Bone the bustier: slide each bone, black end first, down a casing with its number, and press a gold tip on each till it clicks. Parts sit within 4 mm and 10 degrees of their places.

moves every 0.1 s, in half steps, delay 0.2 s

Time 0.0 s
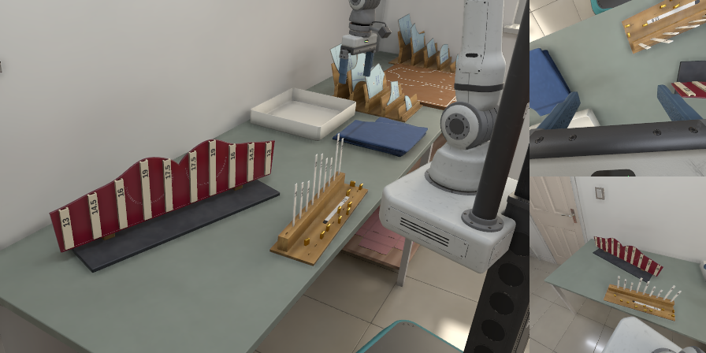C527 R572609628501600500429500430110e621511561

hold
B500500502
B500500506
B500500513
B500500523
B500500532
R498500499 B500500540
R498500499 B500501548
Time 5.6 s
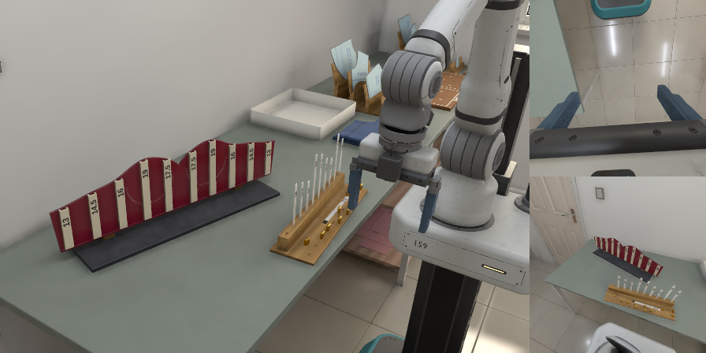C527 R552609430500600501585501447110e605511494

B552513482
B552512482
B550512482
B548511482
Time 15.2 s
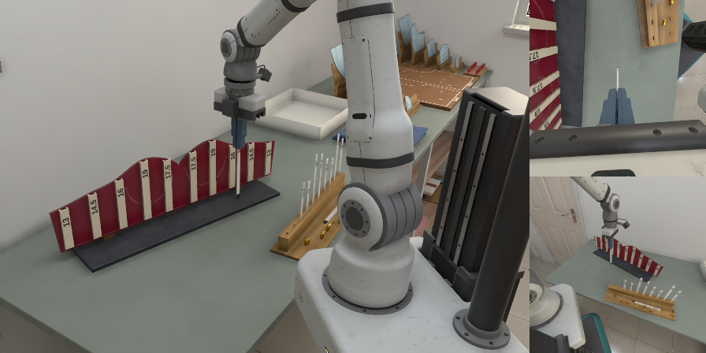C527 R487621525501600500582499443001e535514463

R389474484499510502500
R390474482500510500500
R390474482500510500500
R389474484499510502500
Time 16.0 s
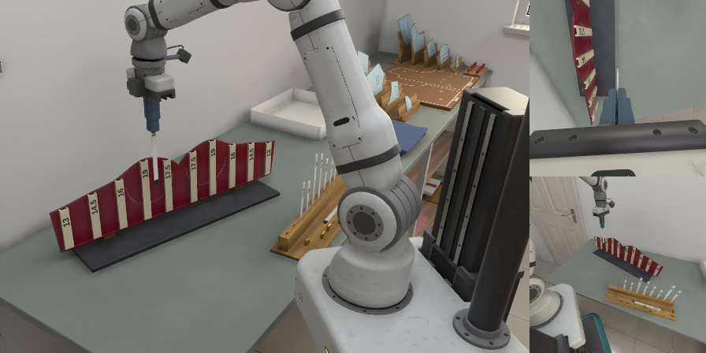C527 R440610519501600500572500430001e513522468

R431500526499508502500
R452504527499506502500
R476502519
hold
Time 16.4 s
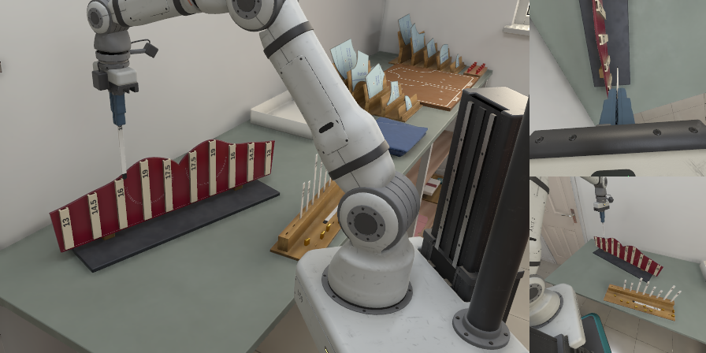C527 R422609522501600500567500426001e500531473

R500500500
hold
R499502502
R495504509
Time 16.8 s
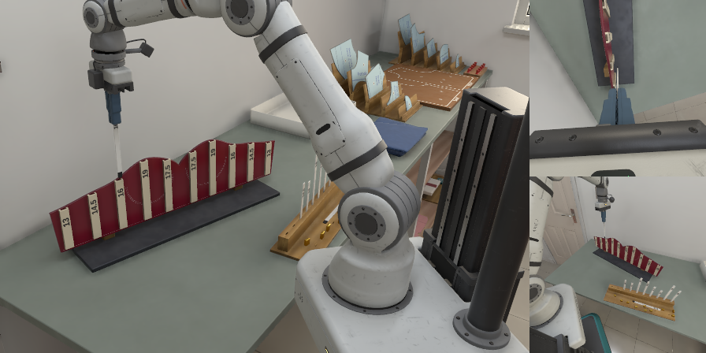C527 R420609524500600500566500425001e497534475

R490506516
R489510517
R491512514
R495516507
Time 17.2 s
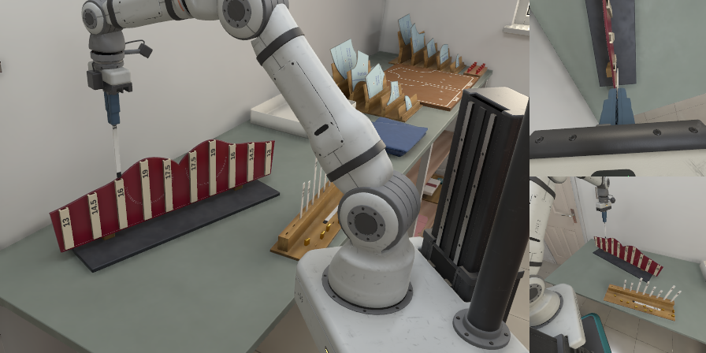C527 R419610526500600500567500425001e496536476

R499516504
R502518501
R502516501
R500512500
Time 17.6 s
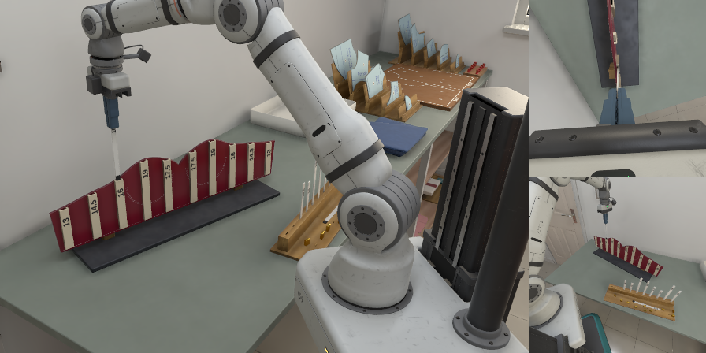C527 R418613528500600500567500425001e494538478

hold
hold
hold
R501522498
R501544498
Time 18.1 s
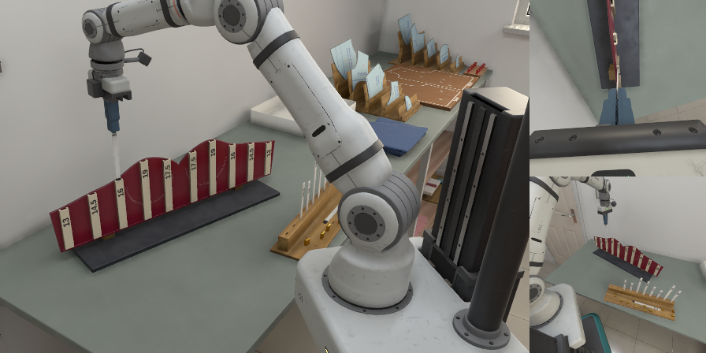C527 R418615528500600500567500425001e494538478

R500570500
R500588500
R500598500
R502598501
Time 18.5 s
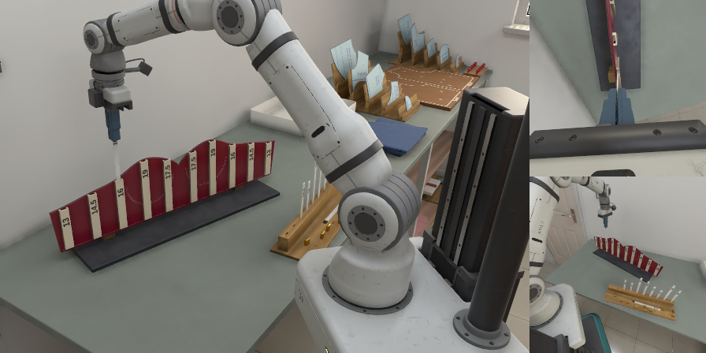C527 R418622528500600500567500425001e492539479

R502580501
R503560499
R501542498
R501530498
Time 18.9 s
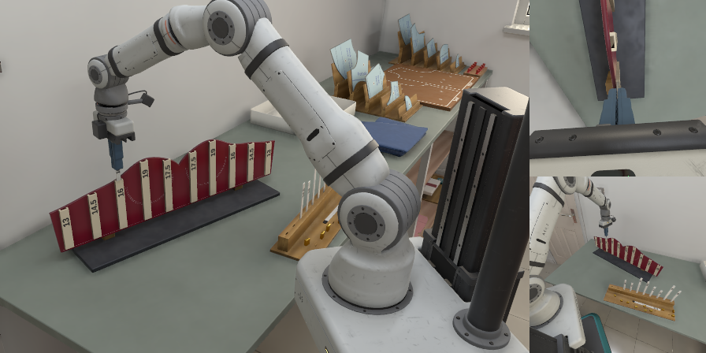C527 R418640528500600500567500425001e489544481

hold
R502514501
hold
hold
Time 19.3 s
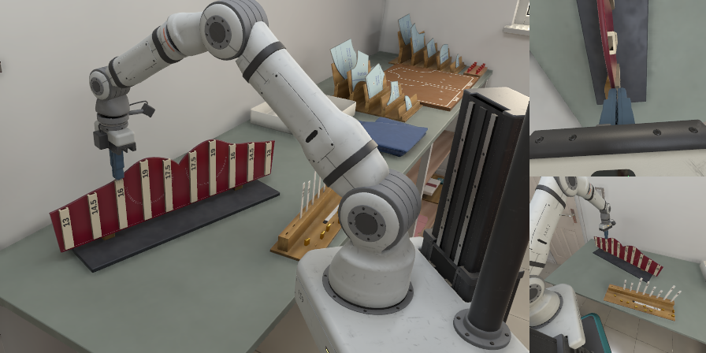C527 R418645528500600500567501425001e487546482

R502510501499500497510
R502506501499500497509
R502504501500500500500
hold
R499502502
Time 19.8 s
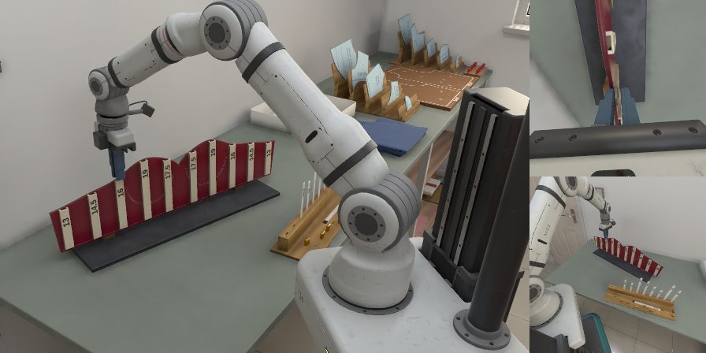C527 R418645527501600500567500425010e487546482

R501498503500500500513
R501476503
R508452503
R540450506500496500500
R576468513500492500500
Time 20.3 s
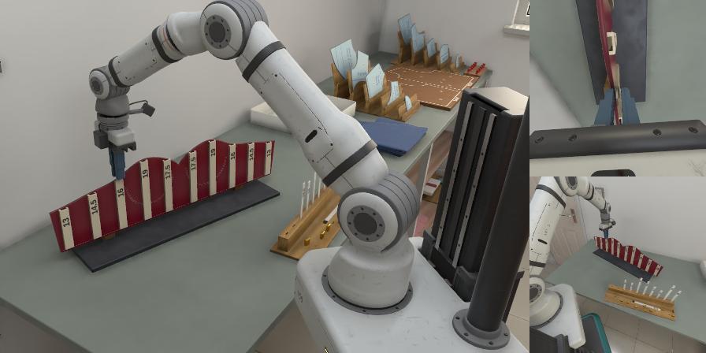C527 R418644528500600500567500425012e488545482

R600486517500490500500
R610496518500490500500
R613502517501490498500
R613502517501490498500
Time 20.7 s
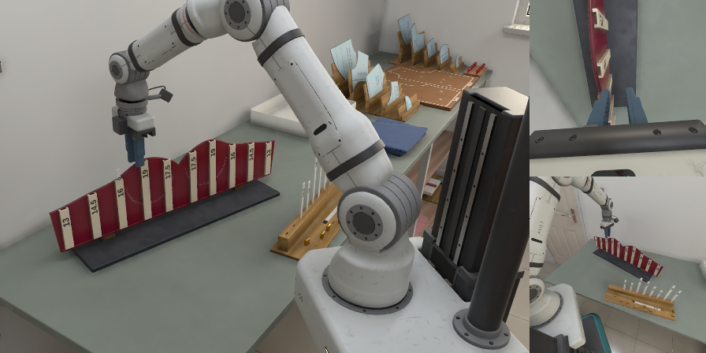C527 R432636530500600500570500429022e498536480

R613502517500488500500
R613502517500488500500
R612502519501490498500
R612502519501490498500
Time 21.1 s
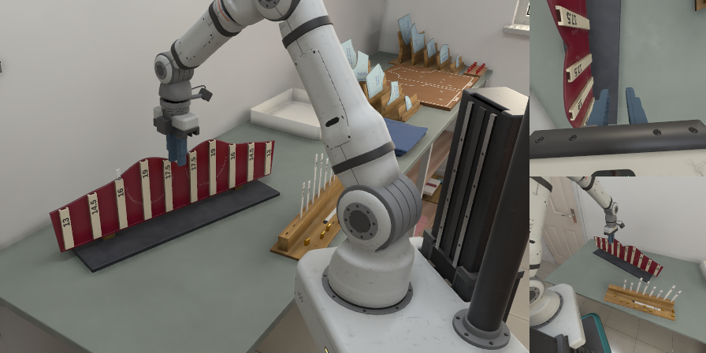C527 R456637533500600500576501434022e511527479

R613502517501490498500
R613502517501488498500
R612502519500488500500
R612502519498490499500
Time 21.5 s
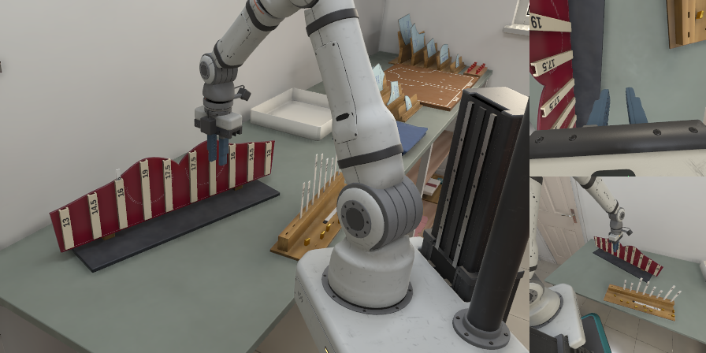C527 R480637537500600500580500441022e523522478

R612502519501490498500
R611502516501490498500
R605502514501490498500
R595502515501490498500
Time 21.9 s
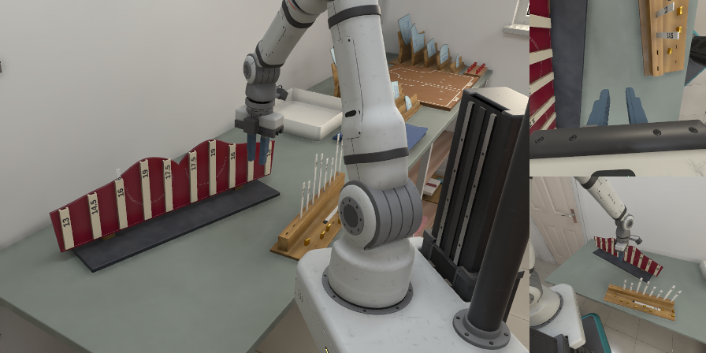C527 R504638541499600500585501447022e534519478

R568502512
R540500508501496498500
R516500504
hold
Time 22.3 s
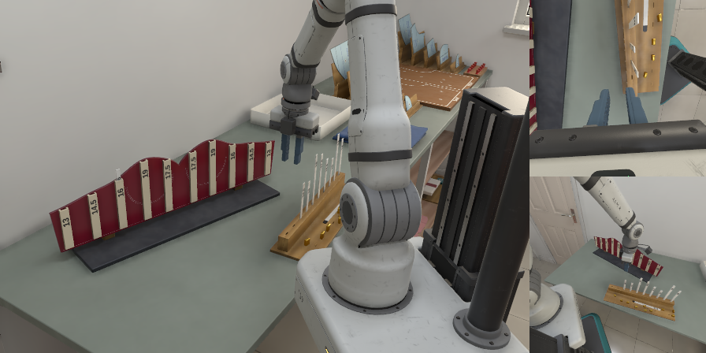C527 R523638543500600500588501453022e542518477

R500500500
hold
R503504499
R513520492
R524538485
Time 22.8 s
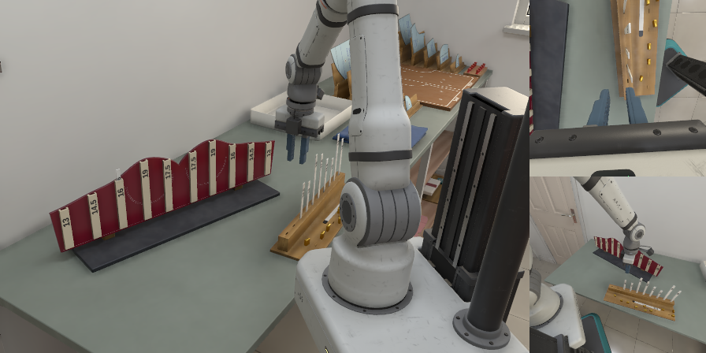C527 R525638544500600500589500454022e542518477

R525548483
R520548486
R511546493
R504542499
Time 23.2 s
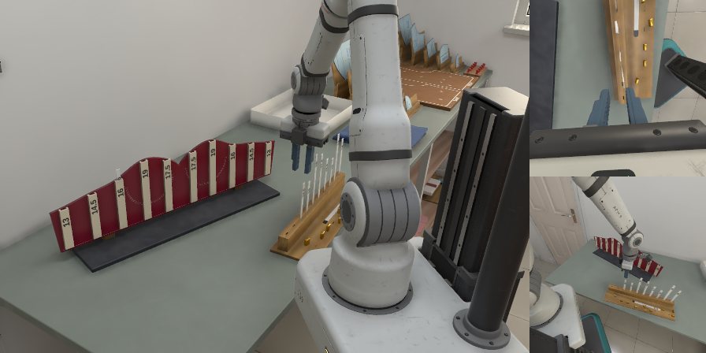C527 R529645541500600500589500454022e543519480

R500540500
R501534498
R501520498
R500506500
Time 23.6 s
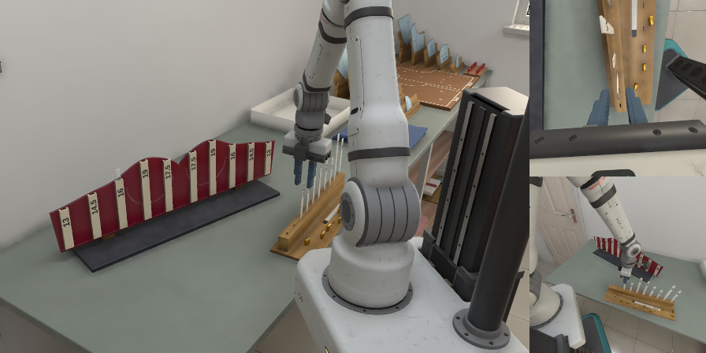C527 R531655540500600500589500454022e542522486

hold
R500500500500500500478
hold
hold
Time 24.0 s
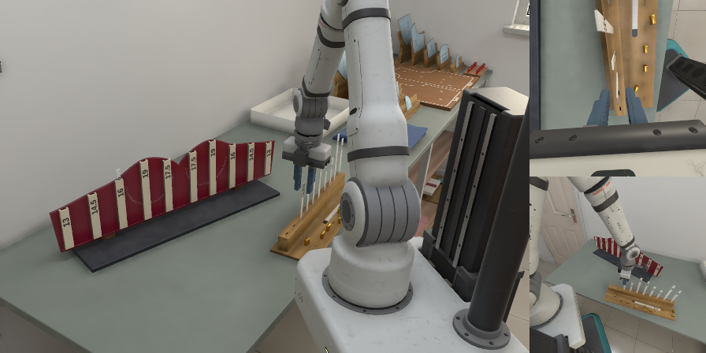C527 R531657540500600500589500454022e542523488

hold
hold
hold
hold
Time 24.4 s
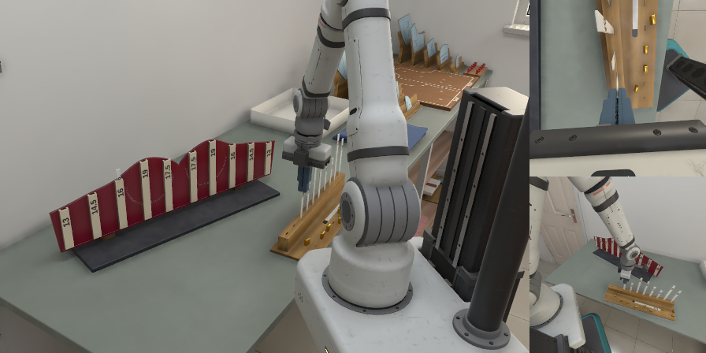C527 R531657540500600500589500454001e542523488

hold
R500474500
R500446500
R500420500500500500500
R492410497
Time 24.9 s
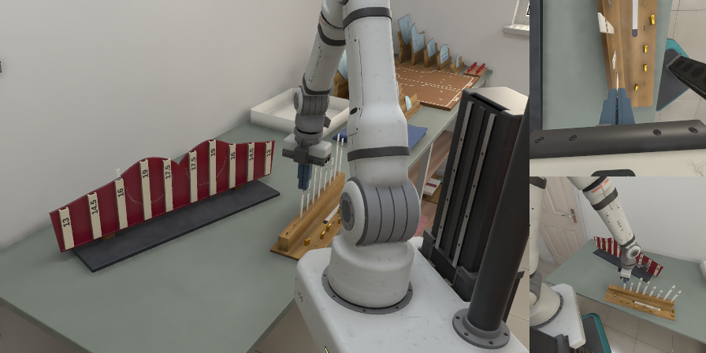C527 R531654540500600500589500454001e542522487

R465418490500502500500
R437434481500504500500
R411456475498508499500
R400472470498510499500
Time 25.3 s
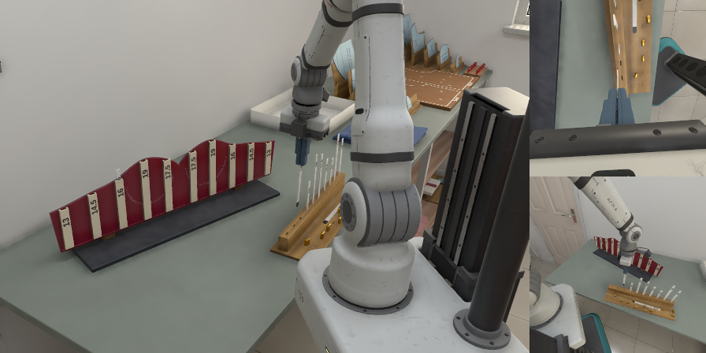C527 R526637539500600501588500453001e544516474

R394482468499508502500
R393482466499508502500
R393482466499508502500
R393482468499510502500
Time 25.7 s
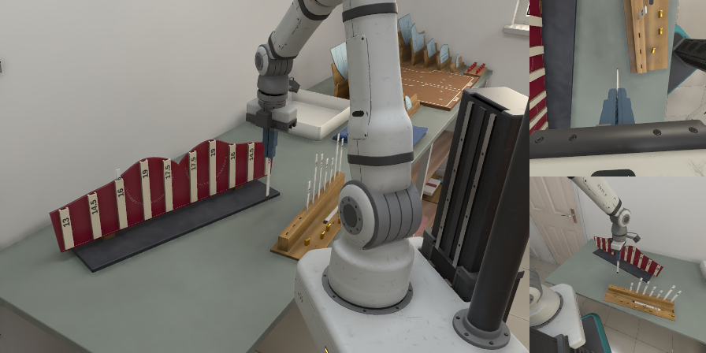C527 R505631533500600500585500448001e539515468

R393482468499510502500
R393482468497508501500
R393482468497508501500
R393482468500508500500
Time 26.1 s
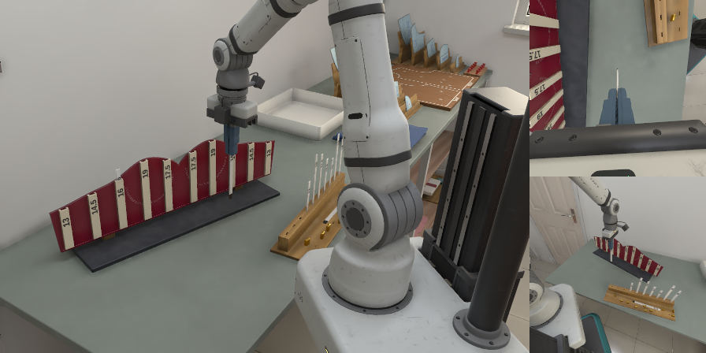C527 R483626526500600500581500442001e532516466

R393482466500510500500
R393482466499510502500
R394482468499508502500
R394482468499508502500
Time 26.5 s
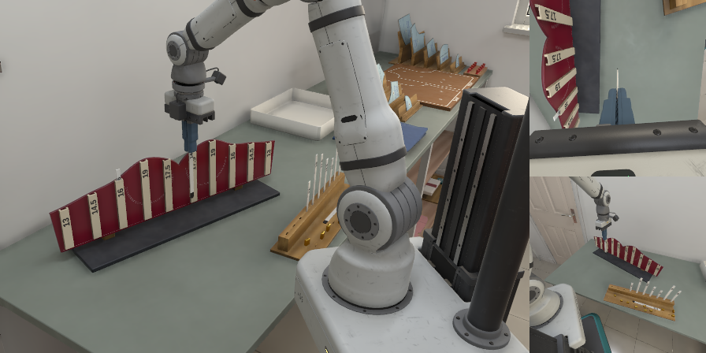C527 R460622519501600500577499437001e522518467

R395482467499508502500
R394482468499508502500
R394482470500510500500
R394484475500510500500
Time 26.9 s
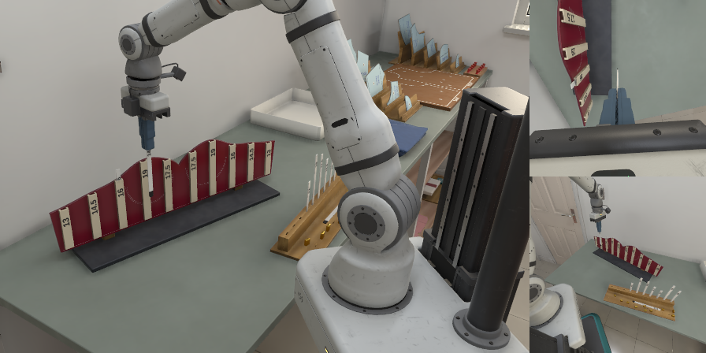C527 R438618512500600500573500432001e511523467

R402490490499508502500
R415496506499508502500
R433502521499506502500
R453506525499504502500
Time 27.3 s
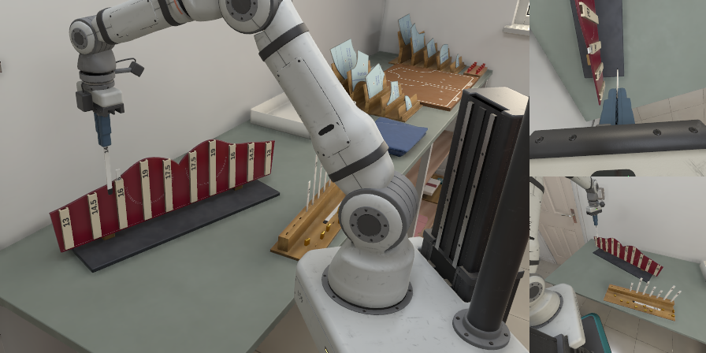C527 R416615509500600500569500427001e497531468

R476504519
hold
hold
hold
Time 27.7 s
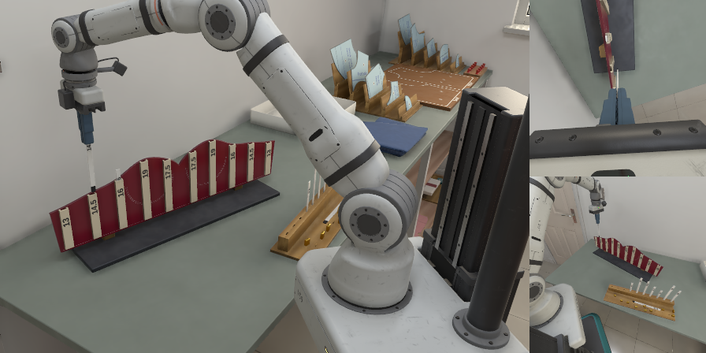C527 R407616513500600500567500425001e488540472

R493504508
R488508515
R488512517501500498500
R492514512
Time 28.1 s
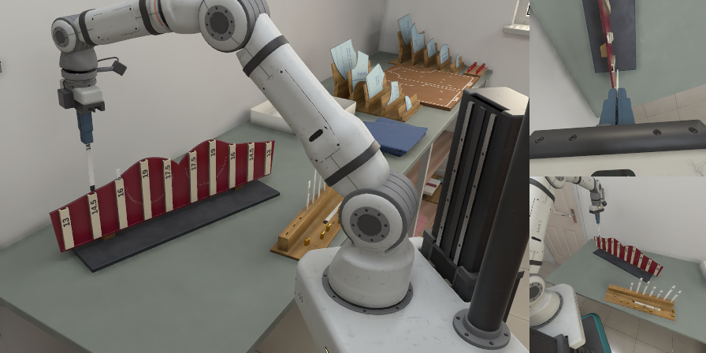C527 R407616514500600500567500425001e488540472

R496516505
R499516502
R499516502
R500516500
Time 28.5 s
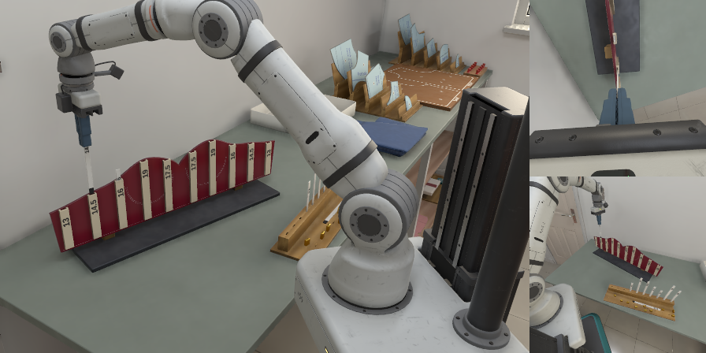C527 R405620516501600500567500425001e485543474

hold
R500506500
hold
hold
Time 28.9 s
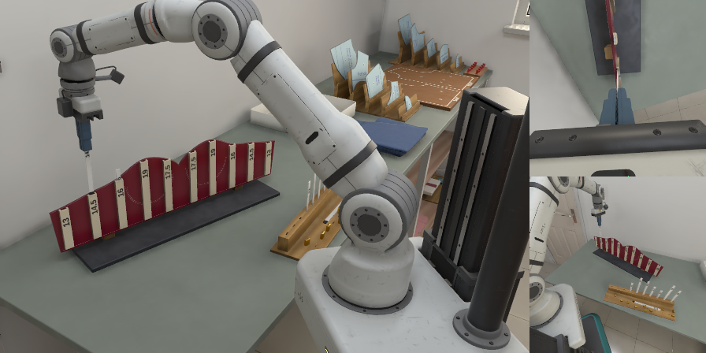C527 R405622516500600500567500425001e485544474

R500528500
R501556498
R500588500
R500604500
R500600500
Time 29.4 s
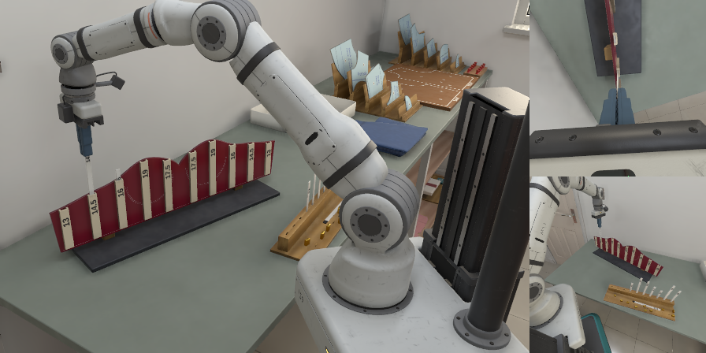C527 R405627516500600500567500425001e484545475

R501584498
R503558499
R503540499
hold
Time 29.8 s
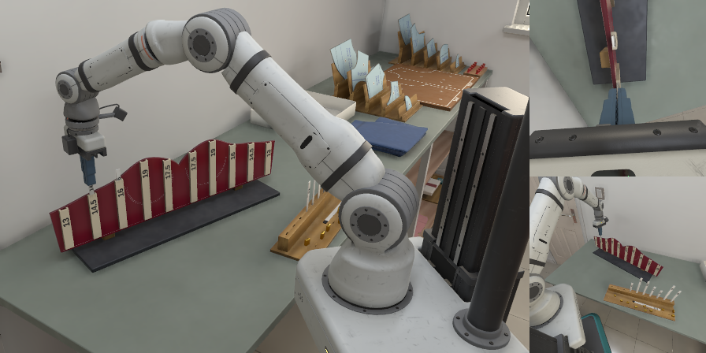C527 R405645516500600500567500426001e480551477

R500512500
R500512500
hold
R501512498500500500510
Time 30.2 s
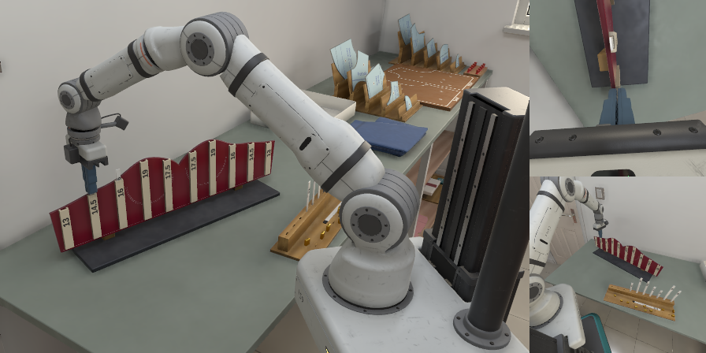C527 R405649516500600500567500426001e479552477

R501508498500500500509
R500504500
R500502500
hold
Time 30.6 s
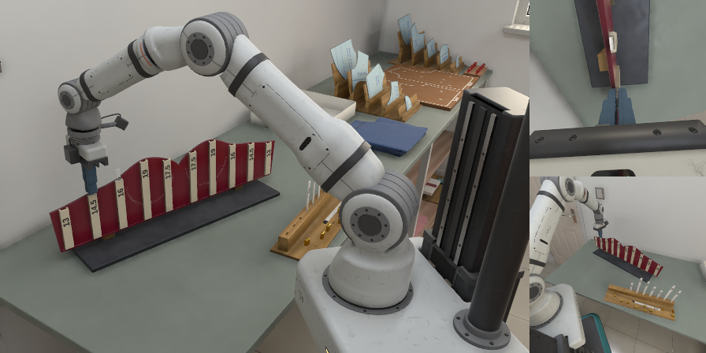C527 R405650516500600500567500426007e479552477

hold
R500494500500500500512
R500470500
R506448496
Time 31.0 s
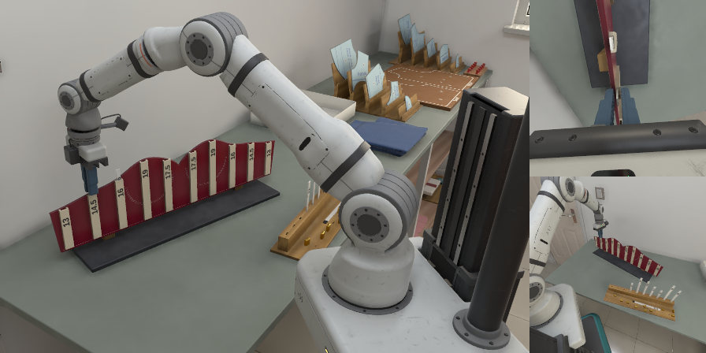C527 R405649516500600500567500426010e479552477

R533446480500498500500
R565460466500494500500
R592474482500492500500
R607486511500490500500
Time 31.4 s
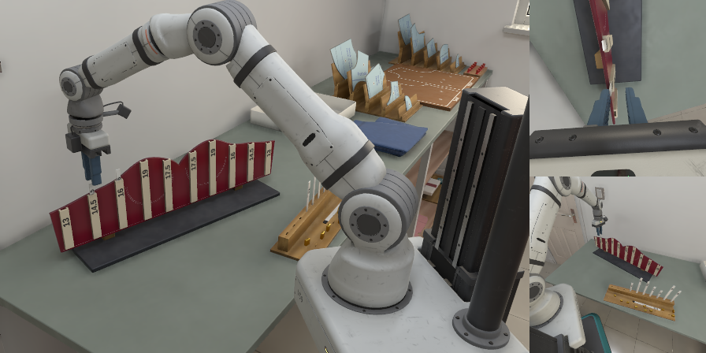C527 R409640513500600500567500426022e483547475

R611494535501492498500
R608494543501492498500
R606494547498492499500
R606496549498492499500
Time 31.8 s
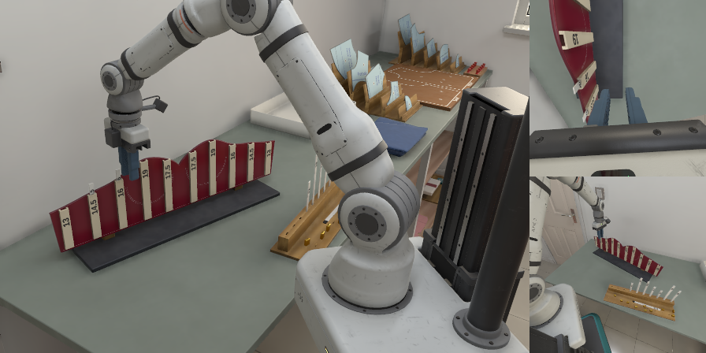C527 R431638516500600501572501431022e497533473

R606496549501492498500
R606494547501490498500
R606494547501492498500
R606494549500492500500
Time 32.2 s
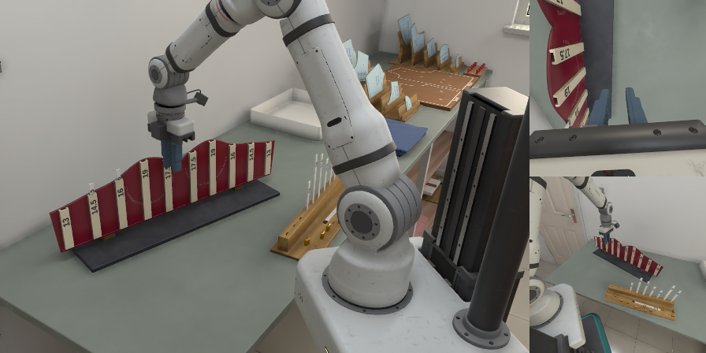C527 R454637526500600500576500435022e510526475

R606496549500492500500
R606494549501492498500
R606494549501492498500
R606494549503492499500
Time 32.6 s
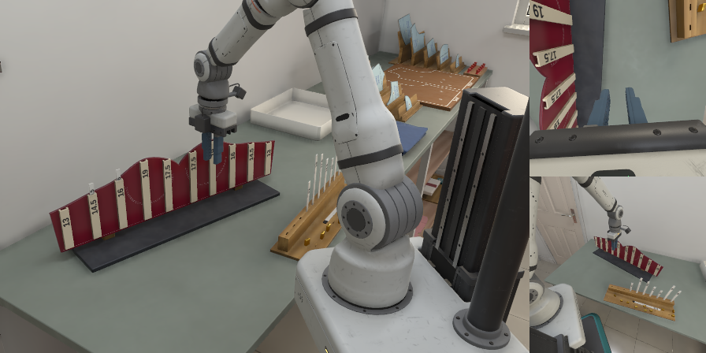C527 R477636536500600500580500440022e521522477

R606496547503492499500
R606496547501492498500
R606496547500492500500
R606498547500492500500
